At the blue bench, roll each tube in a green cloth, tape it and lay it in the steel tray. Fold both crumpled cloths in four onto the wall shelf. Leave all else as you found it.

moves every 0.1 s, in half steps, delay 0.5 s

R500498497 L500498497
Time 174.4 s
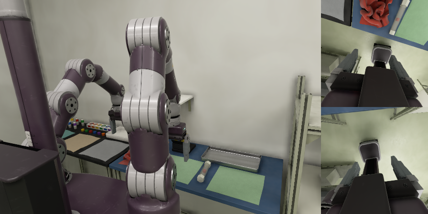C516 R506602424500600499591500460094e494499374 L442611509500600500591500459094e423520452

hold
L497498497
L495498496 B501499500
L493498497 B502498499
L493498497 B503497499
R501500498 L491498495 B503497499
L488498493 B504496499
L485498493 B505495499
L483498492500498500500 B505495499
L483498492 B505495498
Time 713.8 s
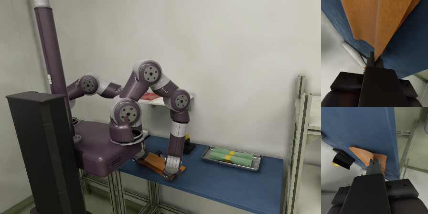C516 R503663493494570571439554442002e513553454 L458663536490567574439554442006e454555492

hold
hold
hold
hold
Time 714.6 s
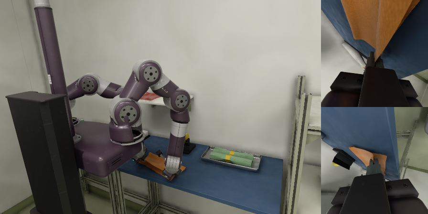C516 R503663493494570571439554442002e513553454 L457663536490567574439554442006e454555492

hold
R499494502 L500492503500502500500
R502488504 L502484507
R504484508499502502500 L507476511499502502500
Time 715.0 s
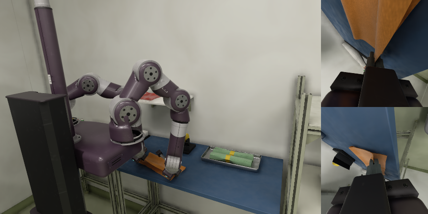C516 R503663493494570571439554442002e513553454 L458663536490567574439554442006e454555492

R506480512 L510472516
R507478513499502502500 L512470517497500503500
R507478513497502503500 L512468517497502503500
R507478513 L512468517
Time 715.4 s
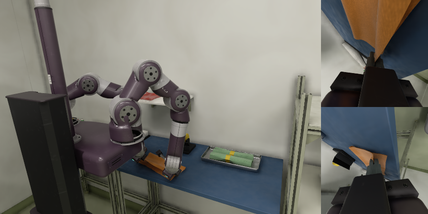C516 R503662493494570571439554442002e513553454 L458662536490567574439554442006e454555492

R509478515500502503500 L512470517499502502500
R509478515500502503500 L513470518499502502500
R510480513497502503500 L513470518499502502500
R509478515497502503500 L513470518497502503500
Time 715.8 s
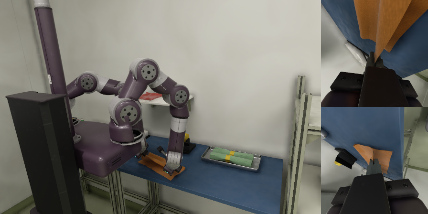C516 R505658496494571570437552442002e512547457 L461656540490568573437552442006e453548495

R509478515497502503500 L515470520497502503500
R512476517499502502500 L515468520497502503500
R511476519497502503500 L515468520497502503500
R511476519497502503500 L515468523497502503500
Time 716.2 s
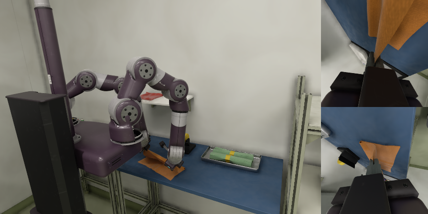C516 R507654499494571570435550443002e511543459 L464650544490569572436551443006e453542498

R509476518497502503500 L515470523497502503500
R511478519497504503500 L516472521497502503500
R510484516497504503500 L515478520497502503500
R509490515 L515488517
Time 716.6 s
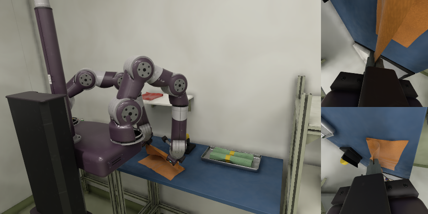C516 R509650502493573568434548442002e511539461 L467644547490570571434548443006e452538500

R507494511499502502500 L515494517499502502500
R507498511499502502500 L515502517499502502500
R505500509 L515506517502504501500
R505500509502504501500 L514508514
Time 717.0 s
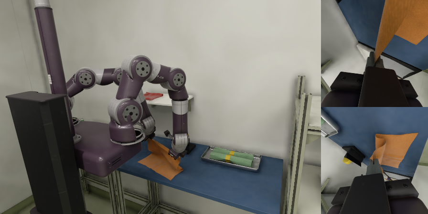C516 R512646506492574567431545443002e510534463 L471638552489571569432545443006e451533503

R505498507 L510508510500504500500
L505504507500502500500
hold
L498498499
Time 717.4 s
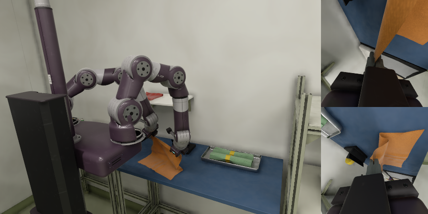C516 R514645509492575566430543443002e510533465 L475637556488572568430543443006e451534506

hold
hold
hold
R497500500 L497504500
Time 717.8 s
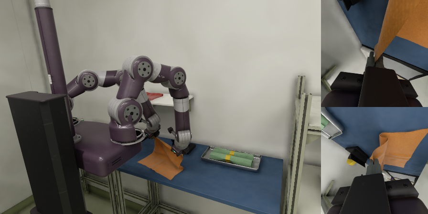C516 R515645511493574567429543445002e510533465 L477639559489572569429543445006e452537507

R497502497 L496510499
R495506493503502500500 L494516495501500498500
R490510490 L489518488
R488512486503500497500 L484520485503500500500
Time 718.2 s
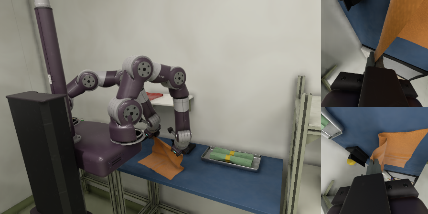C516 R515645510493574567429543445002e510533465 L478639559489571569429543445006e452537507

R488514483 L483520483504500498500
R487514482 L483522483
R487514482501500498500 L483522483501500498500
R488514483503500497500 L483520483501500498500
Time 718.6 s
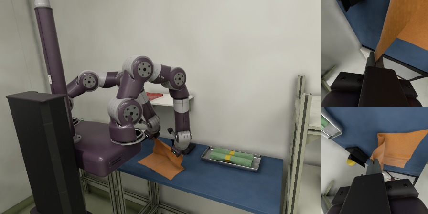C516 R515646510493574567428543445002e510535465 L477642558490571570429544445006e453539506

R487514484 L483518483501500498500
R487514484503500497500 L483518483503498497500
R487514484 L484518485
R486514486503500497500 L484518485503500497500
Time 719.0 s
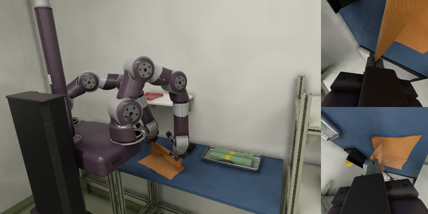C516 R513650506494573568429545445002e511539463 L474647555490570571430545446006e453543504

R484514485 L484516485
R484514485501500498500 L483516483501500498500
R484512485504498498500 L484516485501498498500
R487512484 L484516485504498498500
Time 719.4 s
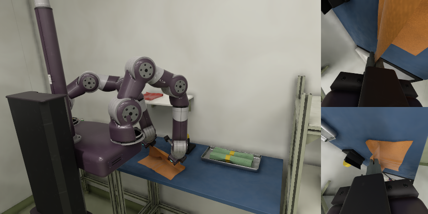C516 R511652503495572569430547446002e511542462 L471650552491569572430547446006e453545503

R488512486501500498500 L484514485
R488512486501500498500 L484514485501500498500
R488512486503500497500 L486514486501500498500
R487510487 L486514486503500497500
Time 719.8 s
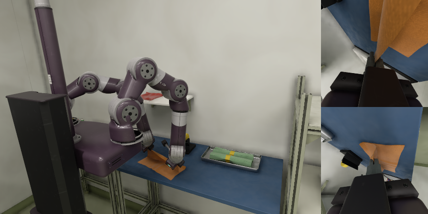C516 R508656500495571570431548446002e511545460 L468654548492568573431549446006e454549501

R487510487501500498500 L486514486
R488510486501500498500 L486514486501500498500
R490510487503500497500 L487512487501498498500
R493506489 L489508488
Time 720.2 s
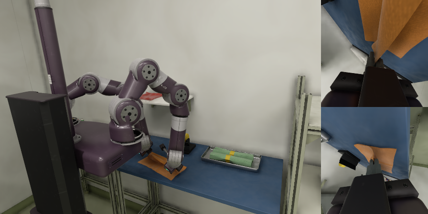C516 R505659497495569572432551447002e512551457 L465658545492567574432551447006e454553497

R492504491 L491506492501500498500
hold
hold
hold
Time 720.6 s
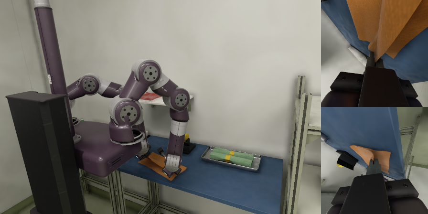C516 R503661495496568573433552447002e512553455 L463661542492566575433552447006e454555496

hold
hold
hold
hold
